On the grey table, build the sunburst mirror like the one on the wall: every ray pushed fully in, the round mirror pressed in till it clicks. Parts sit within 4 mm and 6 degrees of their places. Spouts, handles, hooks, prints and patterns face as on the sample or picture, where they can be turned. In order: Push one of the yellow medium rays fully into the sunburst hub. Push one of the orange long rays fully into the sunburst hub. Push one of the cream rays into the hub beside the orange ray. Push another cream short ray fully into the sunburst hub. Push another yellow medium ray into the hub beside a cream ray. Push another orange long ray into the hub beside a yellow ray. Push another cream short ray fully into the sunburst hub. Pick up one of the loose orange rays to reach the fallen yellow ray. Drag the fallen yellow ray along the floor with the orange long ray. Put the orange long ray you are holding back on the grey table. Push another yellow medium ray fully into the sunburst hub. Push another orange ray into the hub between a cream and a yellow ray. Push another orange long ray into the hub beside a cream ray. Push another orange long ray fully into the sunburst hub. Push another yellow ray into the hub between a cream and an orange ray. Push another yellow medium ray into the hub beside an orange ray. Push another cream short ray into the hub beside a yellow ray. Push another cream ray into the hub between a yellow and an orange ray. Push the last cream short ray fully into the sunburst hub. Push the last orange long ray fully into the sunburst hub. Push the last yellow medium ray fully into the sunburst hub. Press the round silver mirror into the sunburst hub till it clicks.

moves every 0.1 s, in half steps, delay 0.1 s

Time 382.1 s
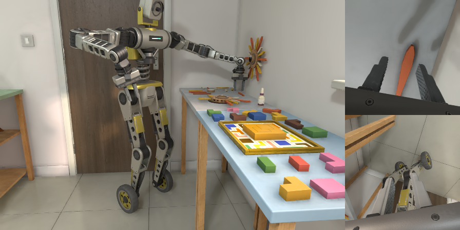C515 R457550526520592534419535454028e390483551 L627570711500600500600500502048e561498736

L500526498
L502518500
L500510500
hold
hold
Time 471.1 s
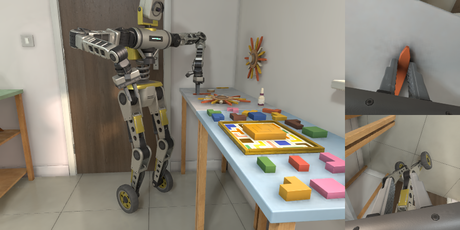C515 R457550526520592534419535454028e390484551 L547574696500600500482500598018e553473751

L497458483500508500500
L493460466500518500500
L491474446500526500500
L488490427500532500500
L484496412500534500500e502666478
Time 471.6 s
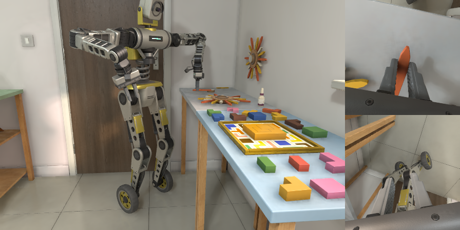C515 R457550526520592534419535454028e390484551 L545566687500600500498500600018e553475751

L484500404500536500500
L484502402500538500500
L484506412500536500490
L487514431500530500500
L490522454498522500500
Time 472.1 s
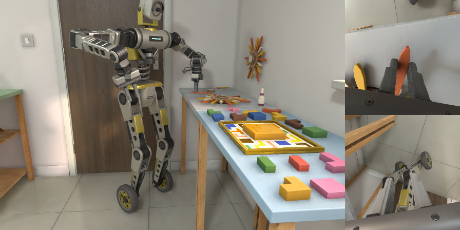C515 R457550526520592534419535454028e390484551 L541566663500600500531500595018e554515735

L494528477498514500500
L497526491
L498520498
L500512500
L500504500500500500500
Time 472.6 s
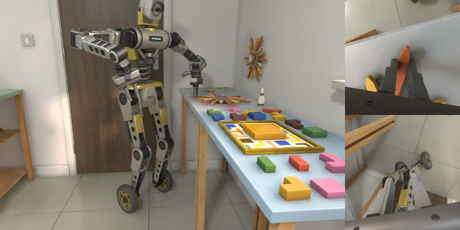C515 R457550526520592534419535454028e390484551 L540572658500600500539500592018e553522729

hold
hold
L504500499
L509500497
L513498494
L517498493500498498500
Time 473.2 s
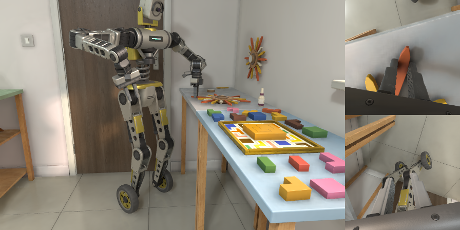C515 R457550526520592534419535454028e390484551 L541573658500600500539500592018e553522729

L519500493
L524500492
L530500489
L528500489
L526498490
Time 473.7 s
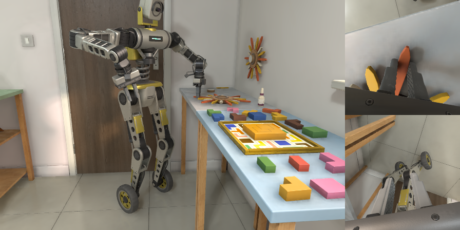C515 R457550526520592534419535454028e390484551 L545573656499600500539500592018e554522727

L528498491
L530498491497498495500
L528498491497498493500
L530498491
hold
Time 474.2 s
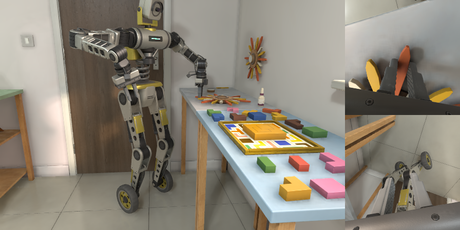C515 R456550527521592534419536454028e390484551 L547573655499600501539500592018e555521726

L526496492
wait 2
L513498496499498496500
L504500499498500498500
L502500498
L502500498500500500500
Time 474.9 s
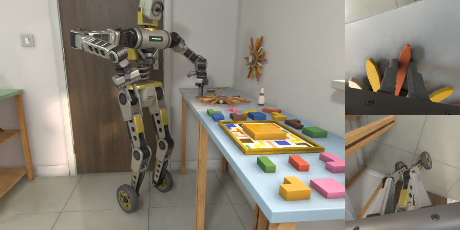C515 R457550526520592534419535454028e390484551 L548573655498600501539500592017e555521726

hold
hold
L502500498500500498510
L502500498500500498507
hold
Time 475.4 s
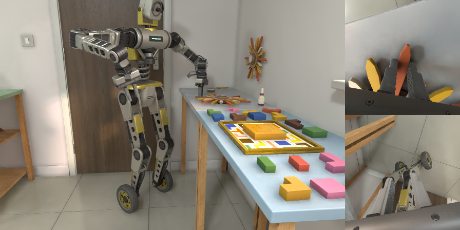C515 R457550526520592534419535454028e390484551 L548573654499600501539500592028e555521726

hold
L500498500
L500490500
L502482502
L504472511
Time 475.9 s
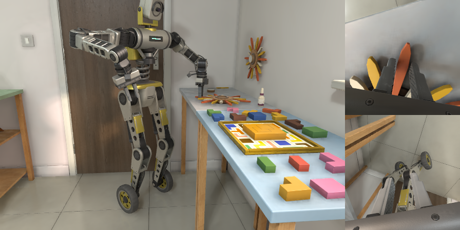C515 R457550526520592534419535454028e390484551 L548571654499600501539500592024e555521726

L508466524500498500508
L517474543500496500500
L526490563500494500500
L535498581500492500500
L541500594500490500500
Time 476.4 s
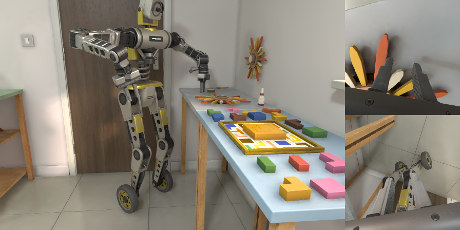C515 R457550526520592534419535454028e390484551 L553565665499600500535500594032e556512735

L544500601500488500500
L544500601500486500500
L544500601500486500500
L544500601500488500500
L544498601500488500500
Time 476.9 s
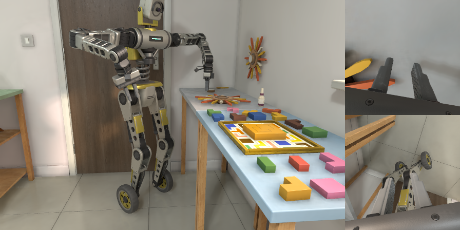C515 R457550526520592534419535454028e390484551 L565566693499600500524500597032e553474751

L546498601500486500500
L546498601500486498500
L544498601500488498500
L544500601500488500500
L544500601500486500500
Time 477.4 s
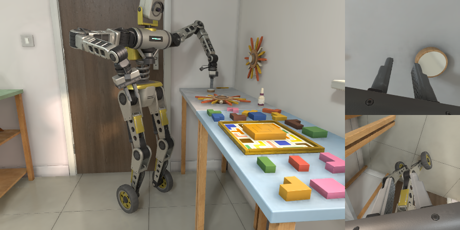C515 R457550526520592534419535454028e390484551 L577565720499600500512500599032e548452750

L542500600500486500500
L542500600500488500500
L542500600500488500500
L542500600500488500500
L542502600502488500500
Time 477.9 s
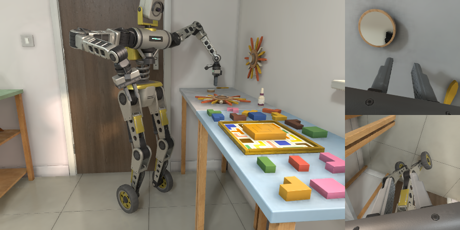C515 R457550526520592534419535454028e390484551 L589565748499600499499501600032e544453753

L544502599502488498500
L543504596500490498500
L538508589500492500500
L530514572502494500500
L524520553502494498500
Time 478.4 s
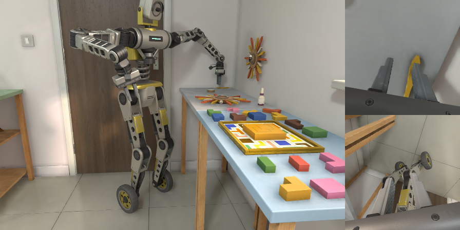C515 R457550526520592534419535454028e390484551 L600567773499600499490501599032e546465756

L513516531
L506510515
hold
hold
L500500500
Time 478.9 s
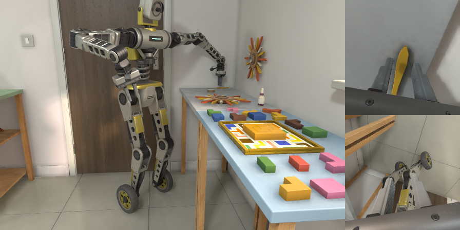C515 R457550526520592534419535454028e390484551 L603570779500600500488500599032e549473755

hold
L500502500
L500512500
L500524500
L500526500
L500520500
hold
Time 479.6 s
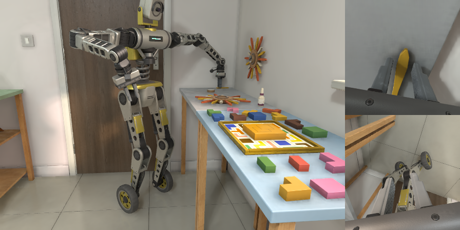C515 R457550526520592534419535454028e390484551 L603574779500600500488500599032e550476754

hold
L500500500
L500500500500500500482
hold
hold
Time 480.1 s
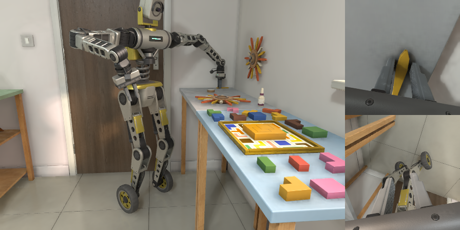C515 R457550526520592534419535454028e390484551 L603575779500600500488500599018e550477754

hold
L500494500
L500486500
L501472496500502500500
L501458492500506500500
L500458486500514500500
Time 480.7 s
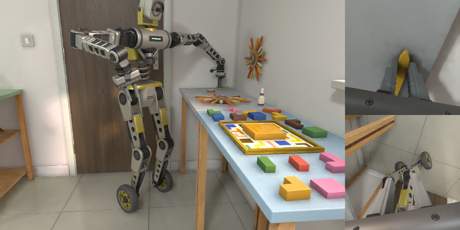C515 R457550526520592534419535454028e390484551 L603572778500600500488500599018e549474754

L500472476500524500500
L500488464500532502500
L502496452500536502500
L501500443498538500500
L500500439498538500500e493494505
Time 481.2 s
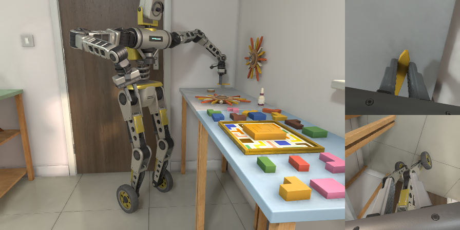C515 R457550526520592534419535454028e390484551 L603565772499600500508500600018e547467755

L499500435500536500500
L501500433500536500500
L501500433500538500500
L501500435498538500500
L501500435498538500500
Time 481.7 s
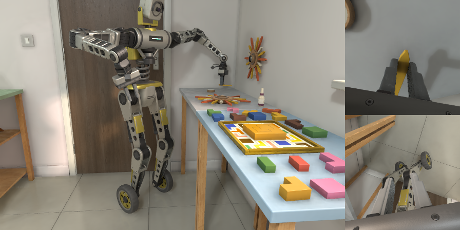C515 R457550526520592534419535454028e390484551 L603565753500600500546500589018e546465756

L501500433500538500500
L499502433500538500500
L499502433500538500500
L501500433500538500500
L501500435500536500500
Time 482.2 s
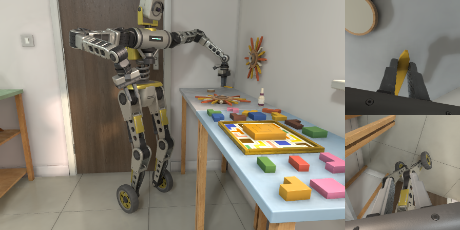C515 R457550526520592534419535454028e390484551 L603565735500600500575500567018e548468755

L501500435500536500500
L501500433500538500500
L501500433500538500500
L501500435500538500500
L501500433498538500500
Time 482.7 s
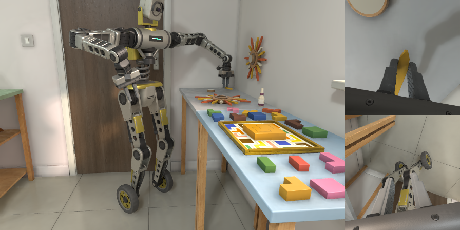C515 R457550526520592534419535454028e390484551 L603565717500600501593500536018e551475753

L501500433498538500500
L501500435500536500500
L501500433500536500500
L499500433500538500500
L501500433500538500500
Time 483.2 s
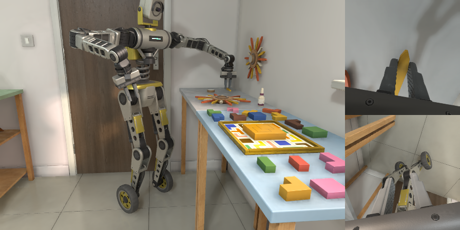C515 R457550526520592534419535454028e390484551 L603565699500600500600500502018e556485748

L501502435500538500500
L500500437500538500500
L500500441500538500500
L500502449500536500500
L501508460500532500490
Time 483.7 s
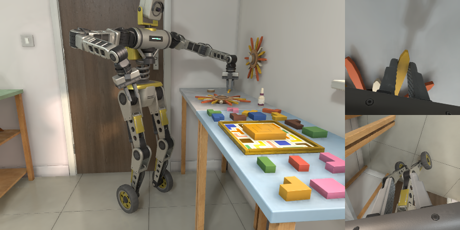C515 R457550526520592534419535454028e390484551 L603565681500600500594500466018e561496738

L501516470500528500500
L499524480500520500500
L500528490
L500526498500502500500
L500518500
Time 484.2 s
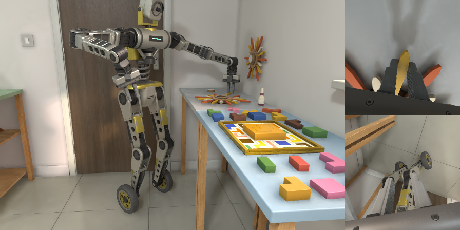C515 R457550526520592534419535454028e390484551 L603570674500600500584500446017e563502732

L500510500
hold
hold
hold
L498498500
L497498495
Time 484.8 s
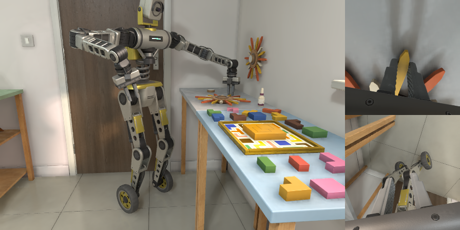C515 R457550526520592534419535454028e390484551 L603573674500600500584500446017e563503732

L494500489
L489500482498502500500
L487500480
L487500480498500502500
L486500475
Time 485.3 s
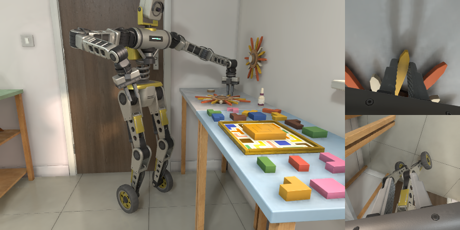C515 R457550526520592534419535454028e390484551 L601573671501600500584500446017e563503731

L484500473
L484500473
L484500475
L484500473496502501500
L483498471
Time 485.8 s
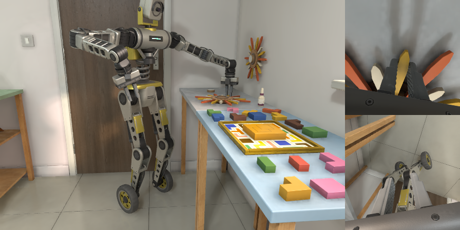C515 R457550526520592534419535454028e390484551 L598573667501600501584500446017e563505729

L483498469493502505500
hold
hold
hold
L492500488496502501500
L497500495500500500510
